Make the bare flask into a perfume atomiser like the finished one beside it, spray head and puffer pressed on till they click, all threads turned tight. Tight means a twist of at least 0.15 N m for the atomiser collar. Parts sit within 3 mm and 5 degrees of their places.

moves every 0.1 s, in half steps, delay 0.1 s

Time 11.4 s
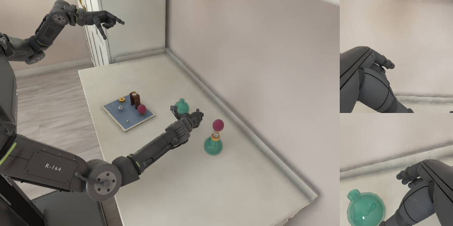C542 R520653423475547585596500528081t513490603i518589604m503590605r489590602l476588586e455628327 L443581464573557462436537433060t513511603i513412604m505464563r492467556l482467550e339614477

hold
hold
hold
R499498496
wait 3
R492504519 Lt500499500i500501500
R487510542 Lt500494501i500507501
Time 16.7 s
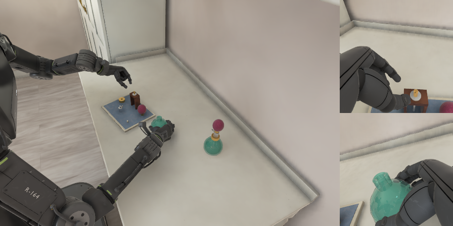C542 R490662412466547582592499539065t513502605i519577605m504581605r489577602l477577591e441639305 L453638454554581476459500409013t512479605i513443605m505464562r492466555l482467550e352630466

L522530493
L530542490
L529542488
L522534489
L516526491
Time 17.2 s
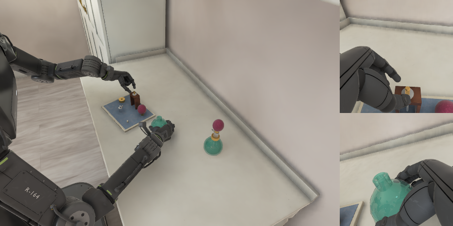C542 R490662412466547582592499539065t513502605i519577605m504581605r490577602l477577591e441639305 L457645452554581476459500409013t512479605i513443605m505464562r492466555l482467550e354632463

hold
hold
hold
Lt500496500i500503500
Lt500493500i500505500
Li500505500
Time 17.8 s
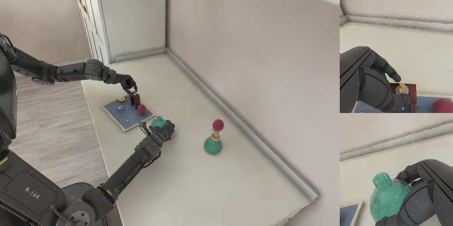C542 R490662412466547582592499539065t513502605i519577605m504581605r490577602l477577591e441639305 L459648451554581476459500409011t512477605i513444605m505464562r492466555l482467550e356634462

Lt500494500i500505500
Lt500495500i500505500
Lt500495500i500505500
Lt500495500i501506500
Lt500497500
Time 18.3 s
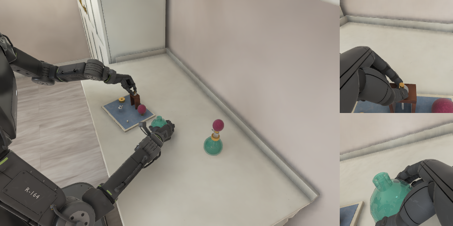C542 R490662412466547582592499539065t513502605i519577605m504581605r490577602l477577591e441639305 L459647451554581476459500409000t513469605i513451606m505464562r492466555l482467550e356634462

Lt501495498i501505498
Lt501490496i502509496m500500498r500500498l501500498
Lt501486495i502512495m500500497
Lt501489496i501510496r500500497
Lt501493497i500505498m500500497l500500498
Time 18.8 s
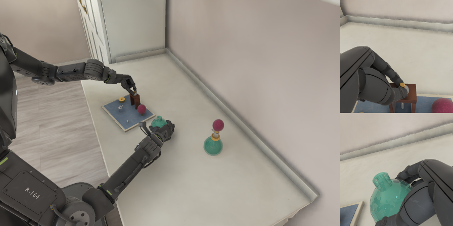C542 R490662412466547582592499539065t513502605i519577605m504581605r490577602l477577591e441639305 L459648451554581476459500409000t513469605i514453605m505464561r492466554l482467549e356634462

Lt501494498i500504499m500500497r500500498l500500498
Rt501544490 Lr500500498
Lm500500498l500500498
Lr500499498l500499499
L499492498
L499478498
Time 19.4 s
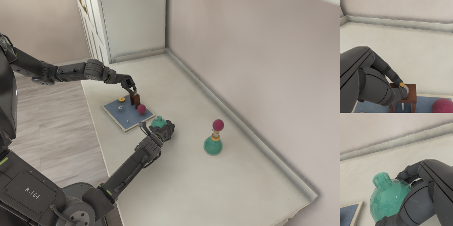C542 R490662412466547582592499539065t513502605i519577605m504581605r490577602l477577591e441639305 L459647451554581476459500409000t512468604i513452606m505463557r492466551l482466546e356634462

L500456500e516482515
L502432496e529430566
L502414496e539364611
L500404500i501506498e542320626
L507414492498504501500t501493498i501507497l500500499e545336593
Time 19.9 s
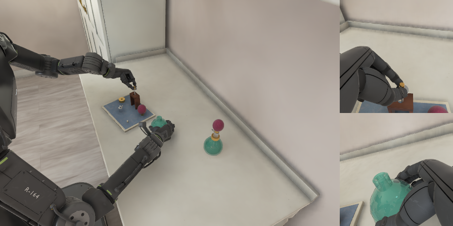C542 R490662412466547582592499539065t513502605i519577605m504581605r490577602l477577591e441639305 L459640451554581476459500409000t512468604i513452606m505463556r492465550l482466546e360625470

L527434467498512501500t502491497i502509497m500499498r500499499e558388547
L551458434498522501500t502490497i502509497r500499498l500500498e575428513
L569476413498530501500t502488496i502510496m500500498l500499498e592446493
L576486402500534500500m500500498r500499498e597454482
L581490399500536500500t502488496i501511496e596472471
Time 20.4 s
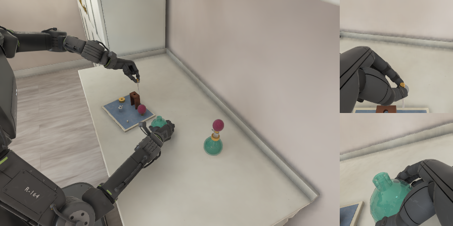C542 R490662412466547582592499539065t513502605i519577605m504581605r490577602l477577591e441639305 L465626444552581472453500412000t513468605i514452605m505462555r492465549l482466544e373601481

L580492397500536500500e593486460
L582492396500536500500e591494451
L576494402500534500500e581500449
L569498413499530498500e569498453
L551508434499522498500e550504460
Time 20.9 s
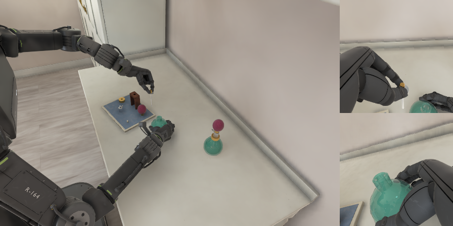C542 R490662412466547582592499539065t513502605i519577605m504581605r490577602l477577591e441639305 L481624423543581460432500426000t513468605i513453605m505462553r492464547l482465543e392597473

L530522460499514498500
L512528483
L504522495
hold
hold
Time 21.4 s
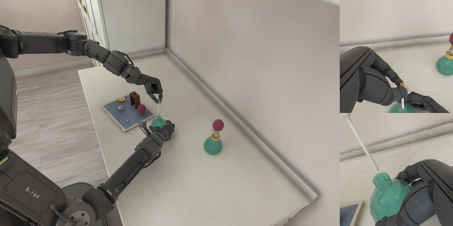C542 R490662412466547582592499539065t513502605i519577605m504581605r490577602l477577591e441639305 L490628412537581455423500436000t513468605i513453605m505462553r492464547l482465543e399599468

hold
L500510503500500503500
L499524506
L499544506
L497560502
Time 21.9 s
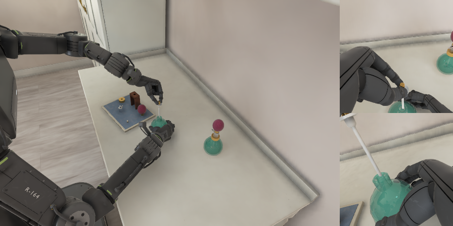C542 R490662412466547582592499539065t513502605i519577605m504581605r490577602l477577591e441639305 L490630413537581455423499436000t513468605i513453605m505462553r492464547l482465543e399599467

L497568502
L497566500
L497552500500500500500e495520494
L497540500
L497526500
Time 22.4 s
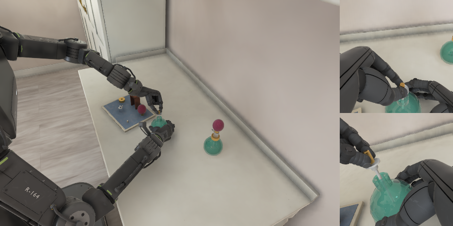C542 R490662412466547582592499539065t513502605i519577605m504581605r490577602l477577591e441639305 L490643413536581455423498436000t513468605i513453605m505462553r492464547l482465543e397606466

L498520501
hold
hold
hold
L499508498t502487495
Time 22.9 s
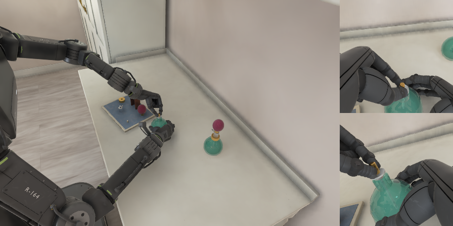C542 R490662412466547582592499539065t513502605i519577605m504581605r490577602l477577591e441639305 L490646413536581455423499436000t513468605i513453605m505462553r492464547l482465543e396607465

L499516498t502486494i502512495
L499522498
Rt502544490i497474498 L499526498t502486495
L499528498
L498530497
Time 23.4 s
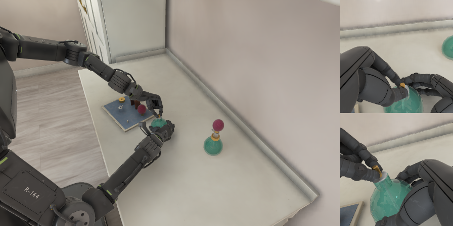C542 R490662412466547582592499539065t513502605i518577605m504581605r490577602l477577591e441639305 L490648413537581455423499436000t513469604i514454605m505462553r492464547l482465543e396608465

L498530497
hold
R502500499500500500500 L502500499500500500500
hold
hold
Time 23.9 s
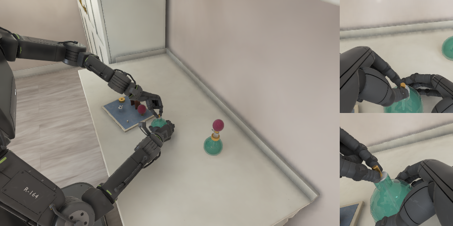C542 R490662412466547582592499539065t513502605i518577605m504581605r490577602l477577591e441639305 L490648414538581455423500436000t514470605i514455604m505462553r492464547l482465543e396609465

R500500500 L500502500
hold
Lt501488496i502508497
Lt500496499i500503499
Lt500501500i500499500
Lt500502500i499499500
Lt500502500i500498500
Lt500502500i499497500
Lt500506500i499492501m500500501r500501501l500501501
Lt499513499i498483501m500501504r500500503l500500502
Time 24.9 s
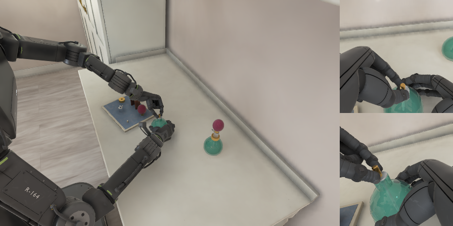C542 R491662412466547582592498539065t514502605i518577605m504581605r490577602l477577591e441639305 L490648414538581455423500436002t514472605i514454604m505462553r492464547l482465543e396609465

Lt499518499i499474501m500501503r500500504l500501503
Li499476500m500501506r500501503l501502504
Lt500508500i500491500m500500505r500503504l501502504
L497498500t500502500i500501500m500500505r500502503
Lr500501504
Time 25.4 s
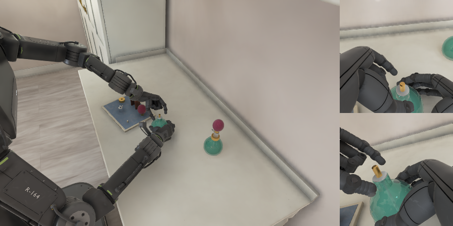C542 R491662412466547582592499539065t514502605i518577605m504581605r490577602l477577591e441639305 L490648414538581455423500436032t512490604i512427605m505464559r492466552l482467547e396609465

Lm500500502r500500502l500500501
L497496502l500500501
Rt500544490i497474498 L492480506l500500501
L484466515l500500501
L465462527500496500500
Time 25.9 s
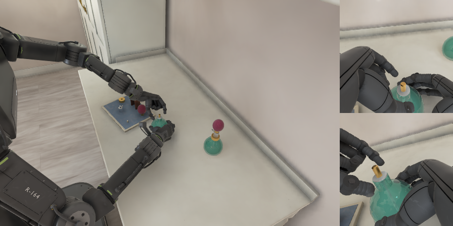C542 R491662412466547582592499539065t514502605i518577605m504581605r490577602l477577591e441639305 L490647414538581455423500436030t513490604i512431605m505464562r492467555l482467549e395609465

L445472539500490500500e457484540
L419486549500484500500
L399498559500480500500
L387508566501478502500
L383510568501476502500e395496547
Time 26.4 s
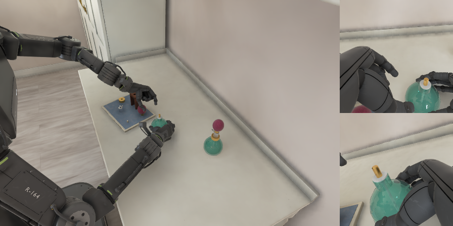C542 R491662412466547582592499539065t514502605i517577605m504581605r490577602l477577591e441639305 L478642422541581458428500430030t513490604i512431605m505464562r492467555l482467550e385607473

L382510566500476500500e393488544
L382510566500476500500
L383512568500476500500
L387514573501476502500
L397524580501476502500
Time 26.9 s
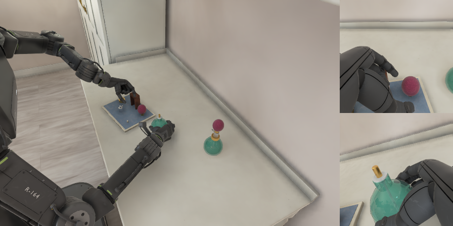C542 R491662412466547582592498539065t513502605i517577605m503581605r490577602l477577591e441639305 L454644436548581465441500419030t513490604i512431605m505464562r492467555l482467550e362605482

L409534589501476502500
Rt499543490 L428546597500478500500
L445552597500480500500e431466505
L461548585500484500500
L472538566501488502500
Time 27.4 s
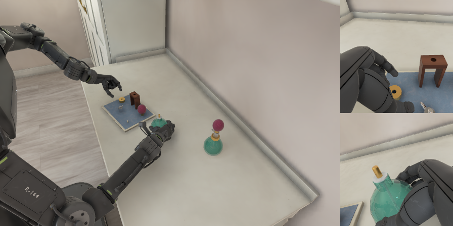C542 R491661412467547582592498539065t513502605i517577605m503581605r490577602l477577591e441639305 L437651455553581473455500411030t513490604i512431605m505464562r492467555l482467550e341599485

L483522540
hold
hold
hold
hold
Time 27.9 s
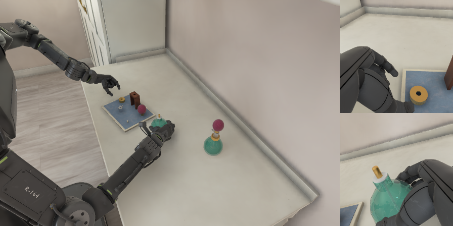C542 R491661412467547582592499539065t512502605i517577606m503581605r490577602l477577591e441638305 L433657464554581477460500409030t513490604i512431605m505464562r492467555l482467550e337596485

hold
hold
L500498497
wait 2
L510512493
L519526488
L526538485
L528540487
L523534488
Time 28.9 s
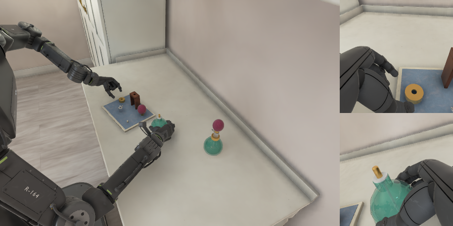C542 R491661412467547582592499539065t512502605i517577606m503581605r490577602l477577591e441639305 L436660463554581476459500409030t513490604i512431605m505464562r492467555l482467550e340599484

L519528488
L514522492
L511518494
hold
L503504498
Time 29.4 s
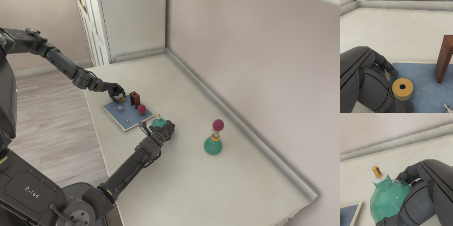C542 R491661412467547582592499539065t512502605i517577606m503581605r490577602l477577591e441639305 L440666461554581477460500409030t513490604i512431605m505464562r492467555l482467550e345605483

hold
Lt500495500i500505500
hold
Li500505500
Lt499496500i500505500
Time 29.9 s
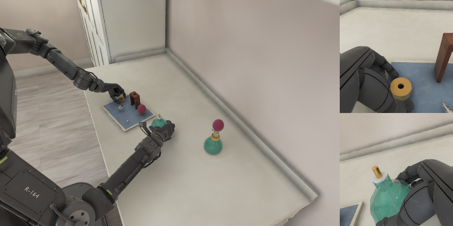C542 R491661412467547582592499539065t512502605i517577606m503581605r490577602l477577591e441638305 L441667461554581476460500409025t513487604i513435605m505464562r492467555l482467550e345605482

Lt499496500
Lt499496500i500505500
Lt499496500i500504500
Rt501544490i498475498r503491501 Lt499496500i500504500
Lt499496500i500504500
Lt499495500i500505500
Rr502492500 Lt499495500i500503500
Lt499496499i500504499
Lt500491498i501509498m500500498r500499498l500500498
